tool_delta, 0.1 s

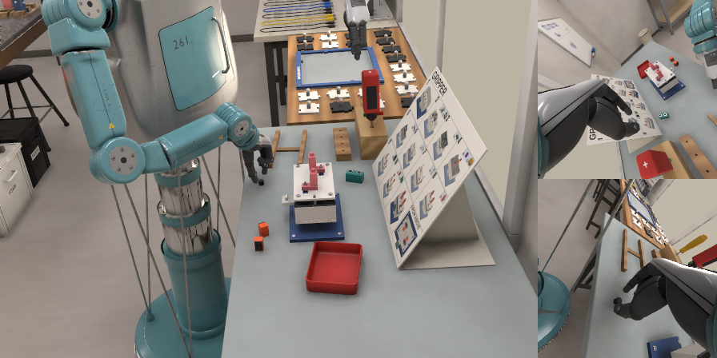R -90 766 1326, 0 100 0, 52 0 85, 16, tips 15 25 125, 15 68 126, 7 44 74. L 166 496 1405, 0 100 0, -6 0 100, 9, tips 15 -30 124, 15 -64 125, 6 -43 74. Base. Camera 1599, -4 51 86, 100 9 0

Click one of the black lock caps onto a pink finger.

R499499507500500500501t500500500i500501500m500500500 L500500500500500500499t500500500i500500500m500500500
